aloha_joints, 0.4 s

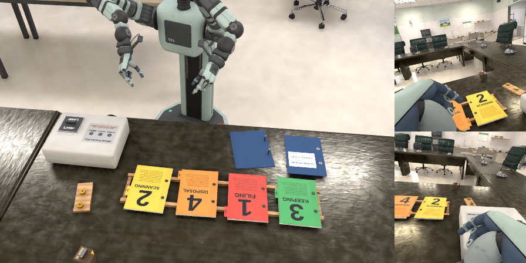R joints 131 30 68 108 43 4 18, 538 -1 241, 6 65 -76, 99 -16 -6, 36, tips 13 6 105, 13 72 105, 5 37 62, -8 34 56. L joints 149 -12 -55 105 -67 8 41, 563 277 304, 37 -56 -74, -90 -42 -13, 36, tips 13 -6 104, 13 -72 105, 5 -37 62, -8 -34 55. Torso joints 592. Base. Camera 1578 723 1170, -65 -28 -71, -39 92 0
[2.601, -0.210, -0.957, 1.828, -1.172, 0.134, 0.720, 0.44, 0.013, -0.006, 0.104, 0.013, -0.072, 0.105, 0.005, -0.037, 0.062, -0.008, -0.034, 0.055, 2.284, 0.530, 1.182, 1.885, 0.752, 0.069, 0.314, 0.45, 0.013, 0.006, 0.105, 0.013, 0.072, 0.105, 0.005, 0.037, 0.062, -0.008, 0.034, 0.056, 0.592, 0.000, 0.000, 0.000]

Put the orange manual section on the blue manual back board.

[2.420, -0.256, -0.842, 1.667, -1.087, 0.149, 0.703, 0.44, 0.013, -0.006, 0.104, 0.013, -0.072, 0.105, 0.006, -0.037, 0.062, -0.009, -0.034, 0.056, 2.188, 0.414, 1.080, 1.641, 0.673, -0.008, 0.045, 0.45, 0.013, 0.005, 0.105, 0.013, 0.073, 0.105, 0.005, 0.037, 0.062, -0.009, 0.034, 0.056, 0.592, 0.000, 0.000, 0.000]
